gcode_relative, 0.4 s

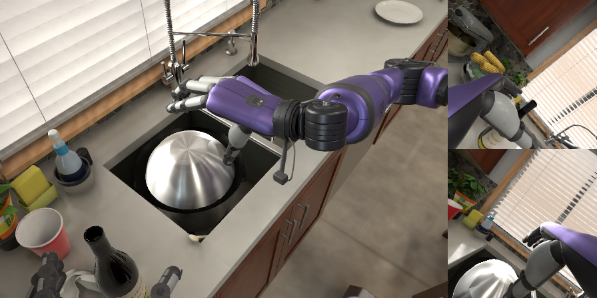R 850 75 386, 57 8 -82, 81 11 57, 168, tips 26 -19 216, 37 182 218, 7 183 219, -22 184 213, -49 181 180. L 680 481 498, 56 -83 -6, -83 -56 -1, 168, tips 26 18 216, 37 -182 218, 7 -183 219, -22 -184 213, -49 -181 180. Camera 386 544 1076, 42 -50 -75, -77 -64 0

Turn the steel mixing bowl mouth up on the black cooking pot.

T1 G91 G1 X8.0 Y0.9 Z-14.0 A0.1 B-1.2 C0.0 S168.0
